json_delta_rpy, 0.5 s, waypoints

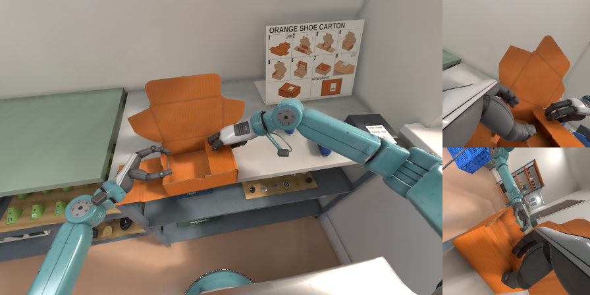R 504 -85 875, 37 21 -91, -4 98 21, 42, tips 15 18 124, 21 75 125, 4 75 125. L 473 97 876, 9 -98 -19, -99 -6 -15, 54, tips 23 -13 125, 21 -82 125, 7 -83 125. Base. Head -10 52. Camera 150 -13 1330, 61 -11 -79, -17 -99 0

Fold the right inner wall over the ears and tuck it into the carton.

{"right": {"position": {"x": 18.5, "y": -11.5, "z": -47.7}, "rotation": {"roll": -12.2, "pitch": -0.2, "yaw": 0.1}, "thumb": {"thumb_x": 0.2, "thumb_y": 0.4, "thumb_z": 0.0}, "index": {"index_x": 0.4, "index_y": 0.4, "index_z": 0.2}, "middle": {"middle_x": -0.2, "middle_y": 0.9, "middle_z": -0.1}}, "left": {"position": {"x": 0.2, "y": -0.9, "z": -9.1}, "rotation": {"roll": 0.0, "pitch": 0.7, "yaw": -0.1}, "grip": 0.58, "thumb": {"thumb_x": -7.4, "thumb_y": 1.1, "thumb_z": -0.1}, "index": {"index_x": -0.1, "index_y": -0.2, "index_z": 0.0}, "middle": {"middle_x": -3.0, "middle_y": 0.1, "middle_z": 0.4}}, "base": {"forward": 0.0, "left": 0.1, "turn_left": 0.0}, "head": {"pan": 0.1, "tilt": 0.0}}
